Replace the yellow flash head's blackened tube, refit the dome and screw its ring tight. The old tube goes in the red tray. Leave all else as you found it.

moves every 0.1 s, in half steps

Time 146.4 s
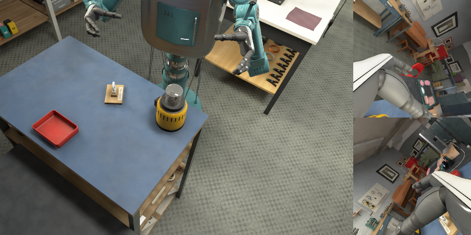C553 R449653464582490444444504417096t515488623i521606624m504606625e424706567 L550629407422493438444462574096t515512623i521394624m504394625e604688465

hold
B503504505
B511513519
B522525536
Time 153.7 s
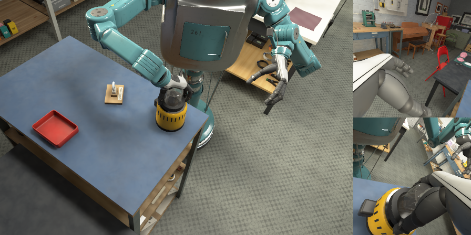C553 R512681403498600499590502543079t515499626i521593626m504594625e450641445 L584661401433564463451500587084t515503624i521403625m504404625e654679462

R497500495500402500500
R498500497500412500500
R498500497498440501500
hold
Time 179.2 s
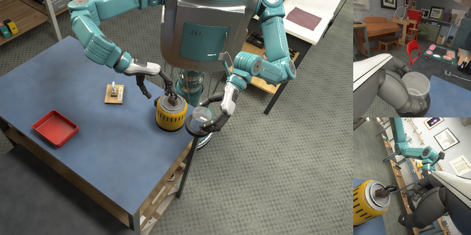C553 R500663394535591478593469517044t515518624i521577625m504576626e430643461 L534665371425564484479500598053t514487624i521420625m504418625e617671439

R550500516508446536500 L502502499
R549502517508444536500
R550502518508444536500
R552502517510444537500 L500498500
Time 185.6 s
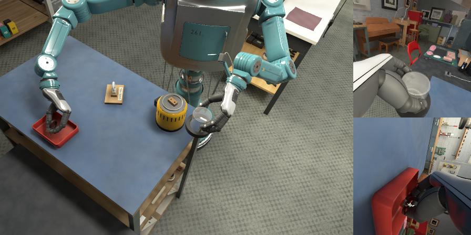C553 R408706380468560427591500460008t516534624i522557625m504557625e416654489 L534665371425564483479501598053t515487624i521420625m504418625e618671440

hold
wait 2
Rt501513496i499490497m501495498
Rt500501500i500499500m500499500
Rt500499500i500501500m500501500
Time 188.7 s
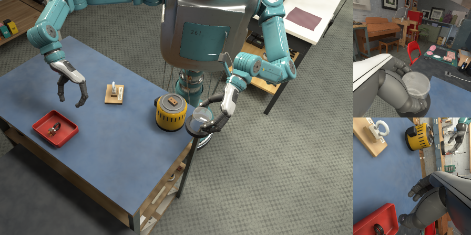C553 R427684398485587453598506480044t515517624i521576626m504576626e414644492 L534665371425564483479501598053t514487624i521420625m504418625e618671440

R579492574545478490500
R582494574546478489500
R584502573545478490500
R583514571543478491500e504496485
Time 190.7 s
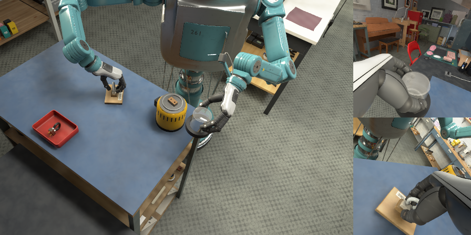C553 R455704431500600500600500505017t515528624i521560626m504560626e414646493 L534665371425564483479501598053t514487624i521420625m504418625e618671439

Rt500504500i500494499m500494499
Rt500504500i500493499m500494499 Lt503478496i500512499m500509499
Rt500505500i500494500m500494500
Rt500506498i500497499m500499499
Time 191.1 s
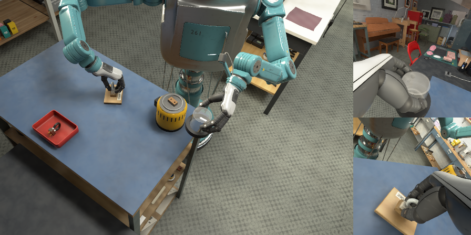C553 R455704431500600500600500505011t515530625i521556626m504555626e414646493 L534665371425564483479501598053t515486624i521419625m504418625e618671439

Rt501516495i499492496m500497497
Rt502525490i499486492m501493495
Rt503525491i499484493m501492496
R500496500t503525491i499483493m501491496
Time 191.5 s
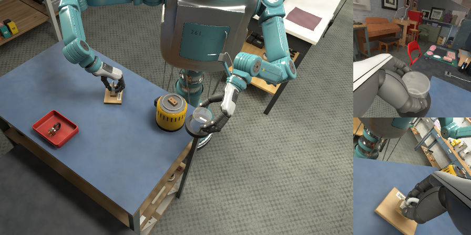C553 R455704431500600500600500505009t515532624i522555625m504556625e414646493 L534665371425564483479501598053t516486624i521419625m503418625e618671439

R500492500t503524491
R500488500m500490496
R500484500 Lt501479496i500514498m501510498
R500478500
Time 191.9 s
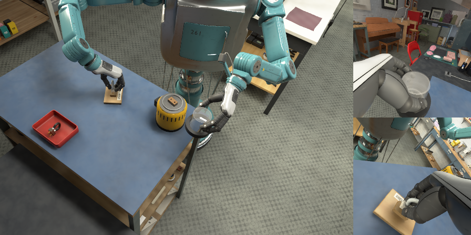C553 R455701431500600500600500505008t515532624i523555625m504556625e413646494 L534665371425564483479501598053t516486624i521419625m504418625e618671439

R500470500
R503458498
R513450493500498500500
R536446482500486500500
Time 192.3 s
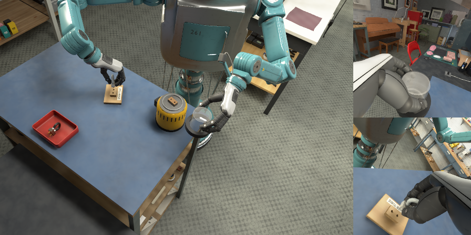C553 R457692430500600500600500506008t515532624i523555625m504556625e414644493 L534665371425564483479501598053t515487624i521420625m504418625e618671439

R558446471502474499500
R574446462502466499500e530490415
R580450460500464500500t504525490e540484408
R581450459498466501500
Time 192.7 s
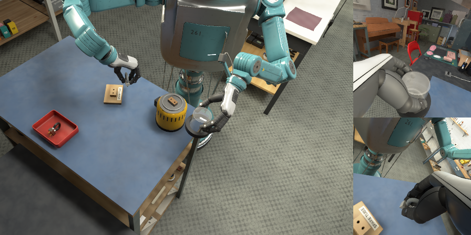C553 R473680422500600500595500531008t515532624i523555625m504556625e420643476 L534665371425564483479501598053t515487624i521420625m504418625e618671439

R583452461500466500500
R581454459500464500500
R583456458499464498500
R583466458499468498500e579478424
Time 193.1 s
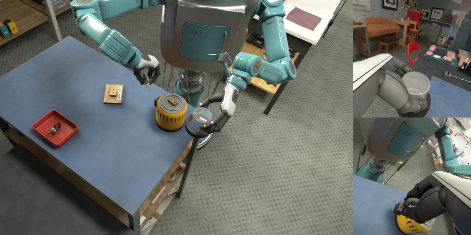C553 R490671413500600500584500554008t516532624i523555625m504556625e434639457 L534665371425564483479501598053t515487624i521420625m504418625e618671439

R581478459500474500500e583478431
R580492460500478500500e585486440
R577502463500480500500
R566514468498484501500
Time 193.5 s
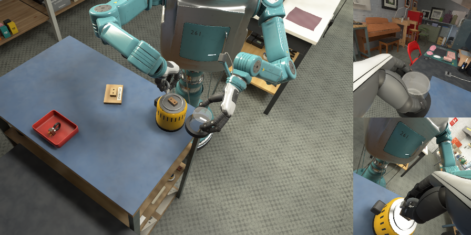C553 R507669405500600501574499567008t516532624i523555625m504556625e452636444 L534665371425564483479501598053t515487624i521420625m504418625e618672439

R551522476498488501500
R530524486
R509522496499498498500
R500514500
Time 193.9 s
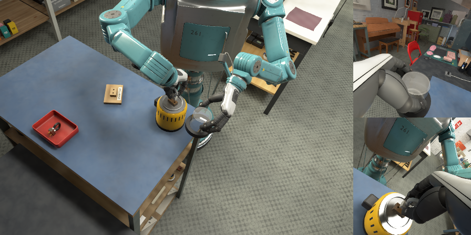C553 R512674403500600501571500570008t516532624i523555625m504556625e461638440 L534665371425564483479501598053t515487624i521420625m504418625e618672439

hold
hold
R502504503500508500500
R503510505500514500500
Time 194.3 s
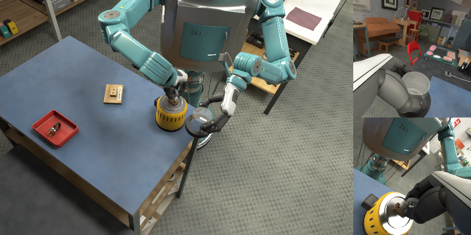C553 R513675403500600500574500568008t516532624i523555625m504556625e460639440 L534665371425564483479501598053t515487624i521420625m504418625e618672439

R502512503500510500500
R500512500
R502512499
R500512500
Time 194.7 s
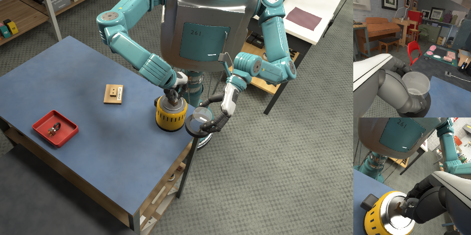C553 R513678403500600500576500565008t516532624i523555625m504556625e458640441 L534665371425564483479501598053t515487624i521420625m504418625e618672439

R500512500
R500512500
R500510500
R500508500
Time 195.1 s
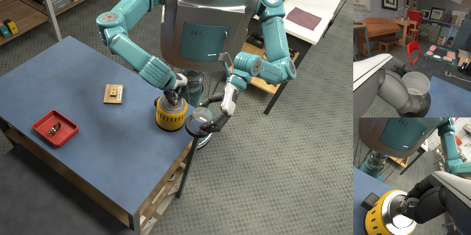C553 R513679403500600500576500565008t516532624i523555625m504556625e458642441 L534665371425564483479501598053t515487624i521420625m504418625e618672439

Rt505525490i497483492
hold
hold
hold
Rt503520493i495486493m500493496
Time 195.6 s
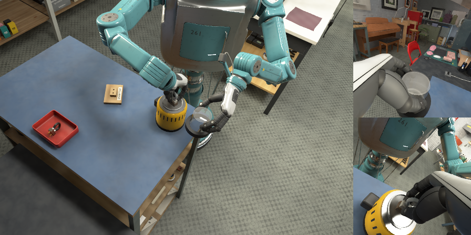C553 R513679403501600500576500565008t517532624i525554625m504555625e458642441 L534665371425564483479501598053t515487624i521420625m504418625e618672439

R497504500t501507498i498496498m500498499
Rt500499500i501500500m500501500
R499502498i502501500m500501500
R500500500t500498500i501501500m500502500
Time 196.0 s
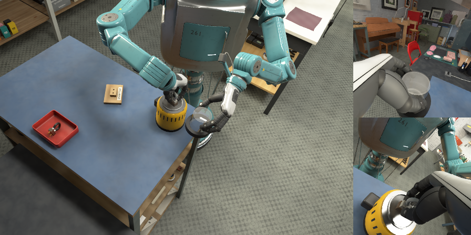C553 R513680403500600500576500565012t516530624i525556625m504557625e458642441 L534665371425564483479501598053t515487624i521420625m504418625e618672439

R498496501t500498500i501502500m500502500
R500488500t500495500i501507500m500507500e498486504
R500478500t500490500i499514500m500513500
R500456500t499487500i498518500m500516500
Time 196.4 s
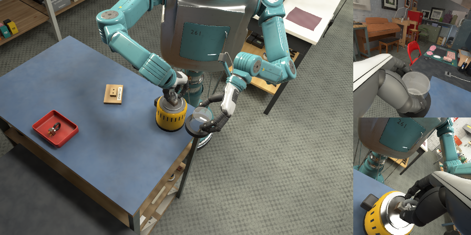C553 R513676403500600500576500565029t516522624i525566625m504567625e458639441 L534665371425564483479501598053t515487624i521420625m504418625e618671439

R500438500t499484500i498518500m500517500
R494434495499506498500t499483500i497518500m500516500
R484442492498516494500t500482500i498518500m500518500
R471462486495532486500t500482500i498518500m500518500
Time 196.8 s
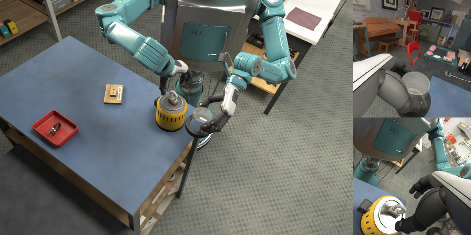C553 R511663402503600499581498559073t515502625i522590626m504589626e458634442 L534665371425564483479501598053t515487624i521420625m504418625e618671439

R460484482495548479500t501486499i499517499m500518499e425508539
R452496478495556476500t500489498i500513498m500514499
R450500479494558477500i500507499m500509500
R452500478494558477500
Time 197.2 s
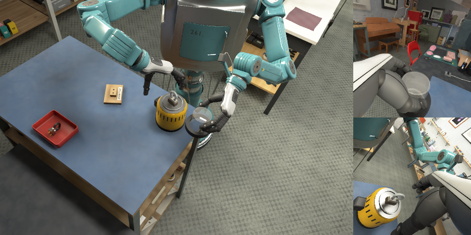C553 R502662397517598490596485522096t515488623i521606624m504606625e441637451 L534665371425564483479501598053t515487624i521420625m504418625e618671439

R452500478493556476500
R452500478493556476500
R452500478493556476500e442512566 L498496504
R452502478493556476500 L488482518500502500500
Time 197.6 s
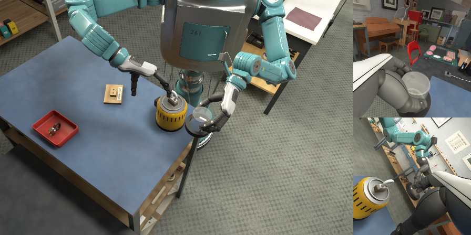C553 R492662391527593476593468483096t515488623i521606624m504607626e428642464 L534664372425564483479500598053t515487624i521420625m504418625e618672439

R455500478494556477500 L475464537
R464500484494546482500 L461448559500504500500
R475500489495532486500 L452444574500504500500
R485500493497516492500 L446454580502504499500
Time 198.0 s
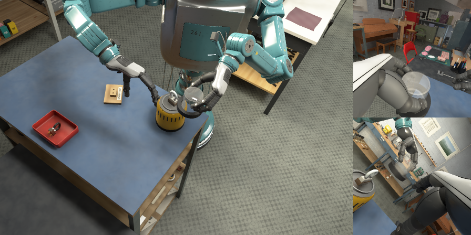C553 R485662387529589464580456458096t515488623i521606624m504607626e420643475 L525654385424564485481501598053t515487624i521420625m504418625e613668438

L446472583502504499500
L448492582500504500500e464496498
R503500500500500500500 L452508574500504500500e471504504
L469532546e484520509
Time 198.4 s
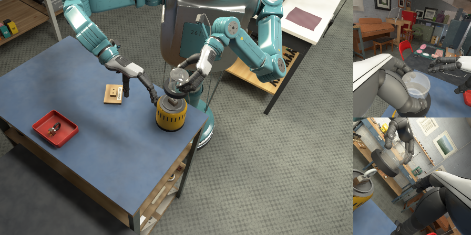C553 R485662387530588464579456457096t515488623i521606624m504607626e420643476 L514653401424564487484500599053t515487624i521420625m504418625e605667437

L487554519e502536513
L500566503e514542517
L500562500e517538517
L500550500e513530515
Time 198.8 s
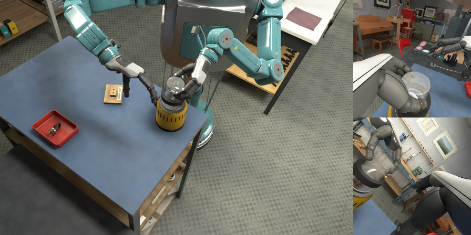C553 R485662387530588464579456457096t515488623i521606624m504607626e420643476 L513666402424564488484500599053t515487624i521420625m504418625e606675440

L500538500e510522510
L500520500
hold
hold
hold
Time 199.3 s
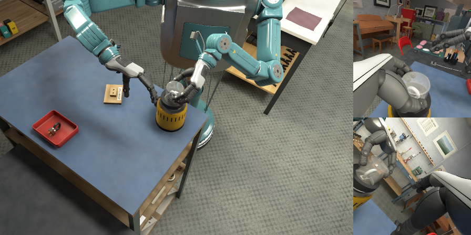C553 R485662387530588464579456457096t515488623i521606624m504607626e420643476 L513670402424564488484500599053t515487624i521420625m504418625e608678442

hold
L503502500
L506506501
L503508500
L502510499
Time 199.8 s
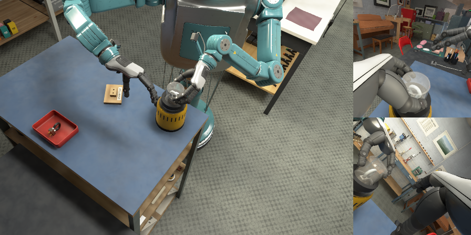C553 R485662387530588464579456457096t515488623i521606624m504607626e420643476 L514671402424564488484500599053t515487624i521420625m504418625e608679442

L500510500
L500510500
L500510500
L502508499
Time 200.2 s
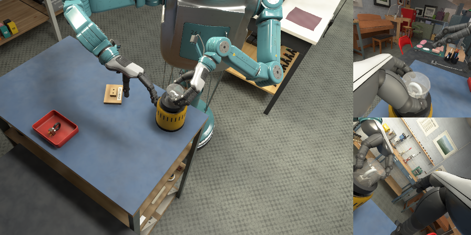C553 R485662387530588464579456457096t515488623i521606624m504607626e420643476 L514673402424564488484500599053t515487624i521420625m504418625e609680443

hold
L501504502
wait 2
R500500500 Lt500484498i499510499m500507499
L502500499t500494500i499503500m500503500
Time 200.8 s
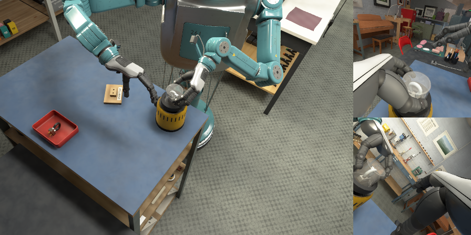C553 R485662387530588464579456457096t515488623i521606624m504607626e420643476 L514674402424564488484500599053t516487624i522419625m505418625e609681443

L502498499t500501500i500499500m500499500
L503498500t500501500i500499500m500499500
L507494503t500501500i500498500m500498500
R503500500500498500500 L517486503t500502500i500498500m500498500
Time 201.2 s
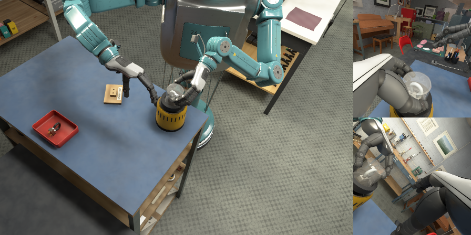C553 R485662387530588464579456458096t515488623i521606624m504607626e420643476 L515673403424564488484500599058t516490624i522417625m505416626e609680443

R516498508503484508500 L538468505t500506500i500495500m500494500
R533494516507466517500 L557452508t500511500i500489500m500490500
R551490523510450525500 L573452507500498500500t499514500i500486500m500486500e553478494
R561490527511440529500 L582458505500494500500t499511500i499489500e560480499
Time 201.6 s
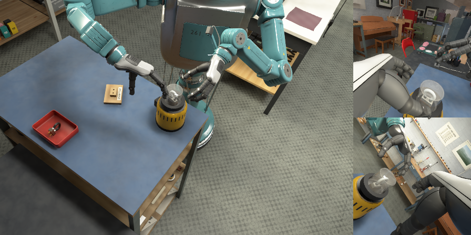C553 R493661392526594476593469480096t515488623i521606624m504607626e425642468 L528664404424564486483500598083t515502625i522404626m504404626e617677442

R566490531513434532500 L592472501500488500500e567490508
R568492530513434532500 L599488498500484500500e572500518
R568492530513434532500 L605496496500482500500e575504525
R564496531513434532500 L607498495502480499500e575502530
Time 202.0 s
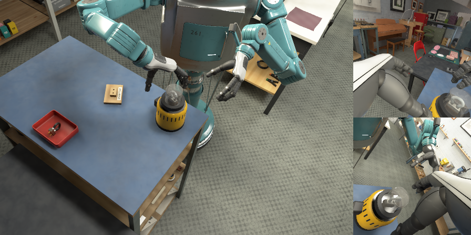C553 R506659399510599494596492526096t515488623i521606624m504607626e442636451 L549661403426564477471501596090t515506624i521401626m504401626e632677446

R550512526509434526500 L606496493502480499500e574498535
R534536517506436518500 L604496494500482500500e575496540
R516554508503442510500 L604498494500482500500e574494545
R504560502501448504500 L601498494502482499500e571492548
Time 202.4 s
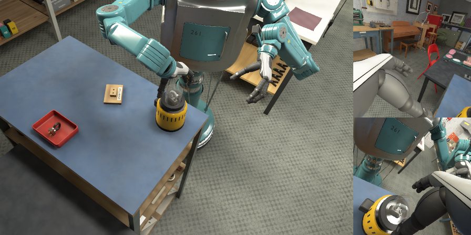C553 R512667402499600499575501566096t515488623i521606624m504607626e459634441 L572660402430564467458500591090t515506624i521401626m504401626e648676454

R500560500498452501500 L581498496500484500500e555490542
R500560500498454501500 L558498498500488500500
R500550500498460501500 L530500498
R500536500498472501500 L510500497
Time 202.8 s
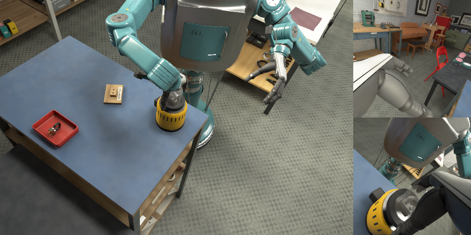C553 R512679402499600498551502586096t515488623i521606624m504607626e466640438 L583660401433564463452500588090t515506624i521401626m504401626e657675462

R498520501500486503500
hold
L500500500
R500498500500500500500
Rt500508502i500498501m500497500
